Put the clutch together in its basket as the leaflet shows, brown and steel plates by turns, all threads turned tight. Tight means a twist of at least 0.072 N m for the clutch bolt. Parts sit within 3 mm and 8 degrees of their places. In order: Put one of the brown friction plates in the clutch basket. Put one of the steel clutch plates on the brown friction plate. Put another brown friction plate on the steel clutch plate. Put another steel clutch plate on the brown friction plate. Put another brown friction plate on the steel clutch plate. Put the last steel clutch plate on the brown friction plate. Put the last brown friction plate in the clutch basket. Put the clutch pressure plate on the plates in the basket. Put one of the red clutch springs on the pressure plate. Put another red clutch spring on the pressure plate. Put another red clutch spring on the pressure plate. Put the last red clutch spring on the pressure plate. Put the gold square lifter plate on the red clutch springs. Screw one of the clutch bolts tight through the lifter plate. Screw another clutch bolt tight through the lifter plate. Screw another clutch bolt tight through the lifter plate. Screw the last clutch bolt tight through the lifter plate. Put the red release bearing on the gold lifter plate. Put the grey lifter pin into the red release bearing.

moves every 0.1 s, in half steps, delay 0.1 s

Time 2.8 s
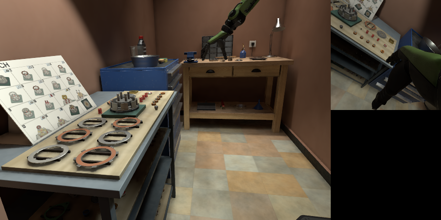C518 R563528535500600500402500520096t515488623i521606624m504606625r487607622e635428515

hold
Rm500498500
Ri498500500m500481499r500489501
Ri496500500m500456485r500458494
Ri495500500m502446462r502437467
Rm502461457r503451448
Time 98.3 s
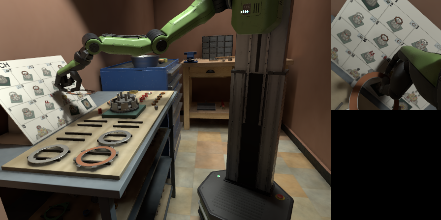C518 R398550458493600499400493501005t517532607i518560608m507544566r490542559e490505497

R543500513502508499500
R569500523503512497500
R587500528505514496500
R596500529505514496500
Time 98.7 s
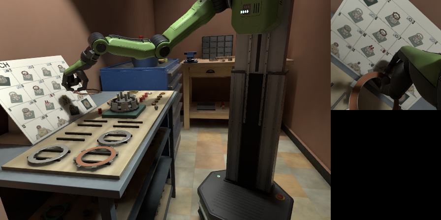C518 R409550462494600502400494507005t517532607i518560608m507544566r490542559e495515507

R597502528505512496500m500500501r500500501
R597502528505512493500
R594502525505510493500m500500502r500499502
R576508519503506495500
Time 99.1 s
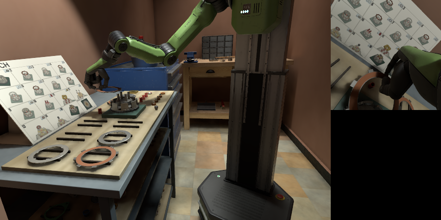C518 R427551468496600505401496515005t517532607i518560608m507544567r490542559e501521517

R549518511503502495500
R524516503i501496498
R509508498
Rm500500499r500501499
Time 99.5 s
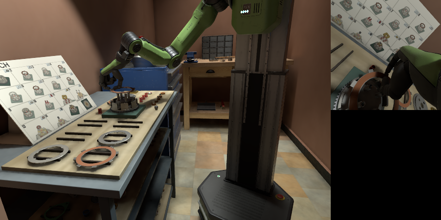C518 R439553471499600506402498518005t517532607i518560608m507544568r490541561e505525523

hold
Rm500500498r500501498
hold
hold
R500500497
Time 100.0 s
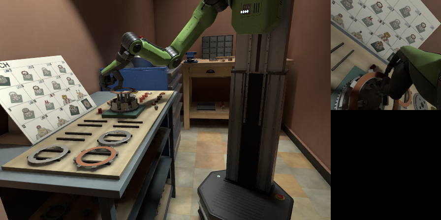C518 R439553471500600506402499518005t518532607i518560608m507544566r490542559e505525522

hold
R502500499500500500500
hold
R500500500
R499504498
R499520498499500498500
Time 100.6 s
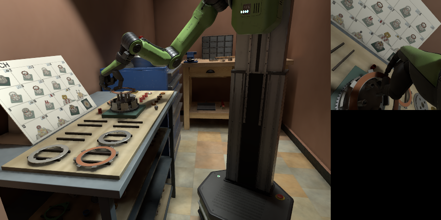C518 R439554471500600506402499518005t518532607i518560608m507544566r490542559e505525522

R499534498499500496500
R499540498497500497500
R499536498497500497500
R500528500
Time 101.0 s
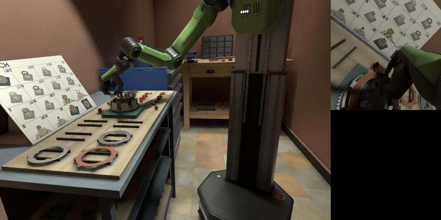C518 R439560470502600505402501518005t518532607i518560608m507544566r490542559e507526522

R500518500
hold
hold
hold
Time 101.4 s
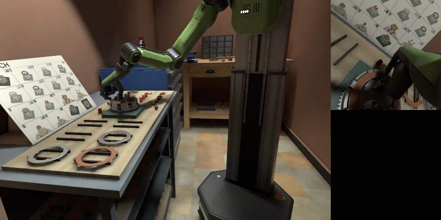C518 R439564470503600505402502518005t518532607i518560608m507544566r490542559e508527522

Rt500502499i500498499
Rt500501500i500499500
Rt500499500i500501500
Rt500497500i500503500
Rt500497499i500503500
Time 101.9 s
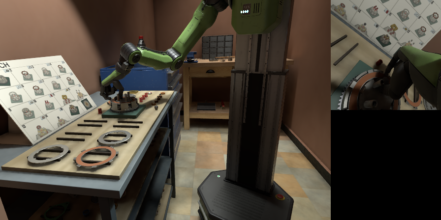C518 R439564470503600505402502518006t517532607i518560608m507544566r490542559e508527522

hold
Rt500499500i500501500
Ri500501500m500500501r500500501
R502496499t500501500m500499504r500499504
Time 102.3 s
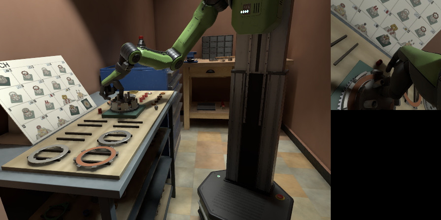C518 R439564470503600505402502517010t518529606i518563608m507544566r490542559e508527522

R502480499501502502500i499501500m500500506r500499505
R500462500500504503500m500500505r500499505
R500446500498508504500m500500504
R501442502497512503500
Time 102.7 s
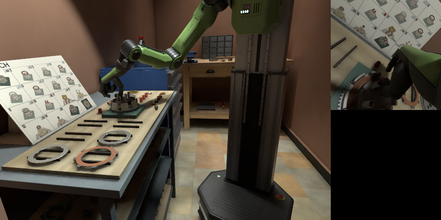C518 R439560470502600505402501519010t518529606i518564608m507544572r490541564e507526522

R503456500497512503500r500500501
R502476499497510503500
R500490500
hold
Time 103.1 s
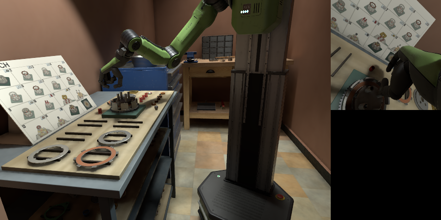C518 R439551470500600502404499527010t518529606i518564608m507543574r490541566e504524521

R500500500500500500500
hold
B500500502
B502500511
B505500527
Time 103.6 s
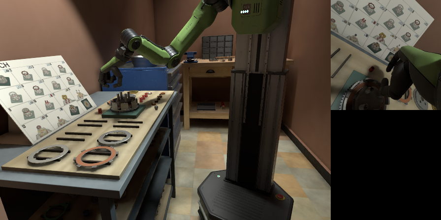C518 R439550470500600502404499527009t518529606i518564608m507543574r490541566e504524521

R500500497 B508500544
R500500494 B511501557
B512501565
B513501569
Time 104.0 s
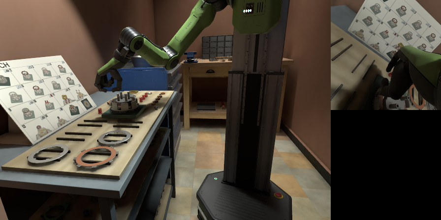C518 R445550439500600501401500511009t518530606i518564608m507543574r490541566e500524500

B513501569
B512501565
R502500499 B511501556
B509500544
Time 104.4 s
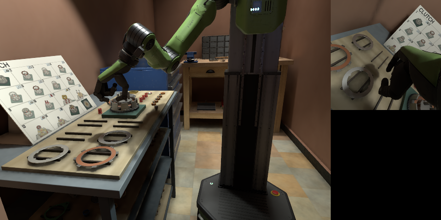C518 R456550408499600502400500493009t518530606i518564608m507543574r490541566e500524481

B506500529
R500498503 B502500513
R498498504
hold
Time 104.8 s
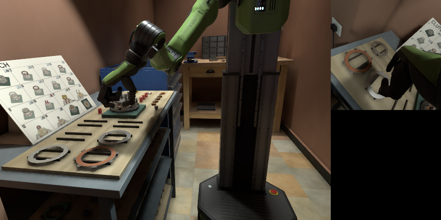C518 R463550395499600502401499486009t518530606i518564608m507543574r490541566e501524468

hold
hold
hold
hold
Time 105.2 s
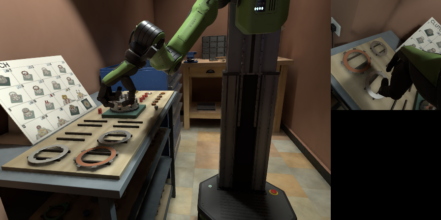C518 R462550396499600502401499486009t518530606i518564608m507543574r490541566e501524469

hold
R484514503500502503500t500498500i500502500
R465532508500504503500
R448548513500504503500i500501500
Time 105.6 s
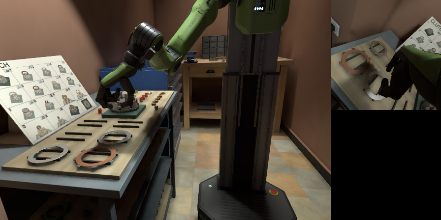C518 R460552397498600501401498487011t518528606i517566608m507543574r490541566e501524469

R438558513498504504500
R436564515498500504500
R444564514498496504500
R464554510498492504500
